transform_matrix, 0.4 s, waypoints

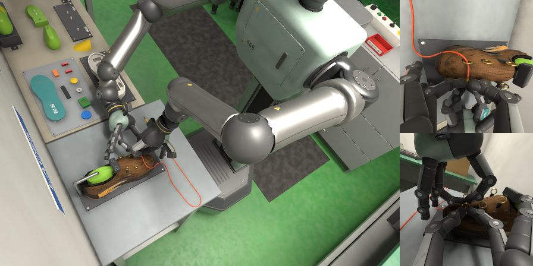R 525 -37 894, 3 100 -8, 92 0 39, 0, tips 0 -10 145, 23 97 134, 0 8 147, -23 97 134. L 522 -8 898, 50 0 -87, 87 -3 50, 0, tips 0 11 129, 23 -85 142, 0 -7 131, -23 -84 142. Base. Camera 713 323 1779, -41 -30 -86, -82 54 20
right matrix: -0.391 0.920 0.031 0.525 0.087 0.003 0.996 -0.037 0.916 0.392 -0.081 0.894; gripper: 0.000; thumb: 0.000 -0.010 0.145; index: 0.023 0.097 0.134; middle: 0.000 0.008 0.147; ring: -0.023 0.097 0.134
left matrix: 0.028 0.865 0.500 0.522 0.999 -0.035 0.004 -0.008 0.021 0.500 -0.866 0.898; gripper: 0.000; thumb: 0.000 0.011 0.129; index: 0.023 -0.085 0.142; middle: 0.000 -0.007 0.131; ring: -0.023 -0.084 0.142
base: 0.000 0.000 0.000

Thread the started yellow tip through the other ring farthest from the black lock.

right matrix: -0.390 0.920 0.031 0.525 0.088 0.003 0.996 -0.038 0.916 0.392 -0.082 0.894; thumb: 0.000 -0.008 0.144; index: 0.023 0.096 0.135; middle: 0.000 0.003 0.145; ring: -0.023 0.096 0.135
left matrix: 0.028 0.865 0.501 0.522 0.999 -0.034 0.005 -0.008 0.021 0.500 -0.866 0.899; gripper: 0.002; thumb: 0.000 0.012 0.129; index: 0.023 -0.085 0.141; middle: 0.000 -0.008 0.131
